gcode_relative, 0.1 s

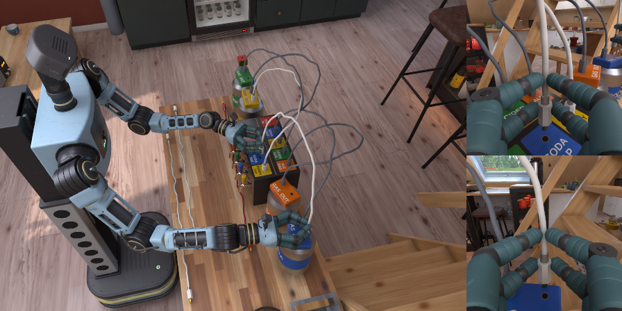R 674 -483 282, 99 -10 0, -10 -99 1, 1, tips 19 -9 129, 19 9 129, -19 13 130, -19 -13 130. L 644 -119 238, 69 -72 -2, -72 -69 0, 2, tips 18 10 129, 19 -8 129, -19 -12 130, -19 14 130. Base. Camera 399 -929 1206, 11 63 -77, 98 -21 -3

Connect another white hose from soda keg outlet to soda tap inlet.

T1 G91 G1 X-0.4 Y0.0 Z-1.5 A0.0 B0.0 C0.0 S0.0
T2 G91 G1 X-0.2 Y-0.1 Z-2.1 A0.0 B0.0 C0.0 S0.0
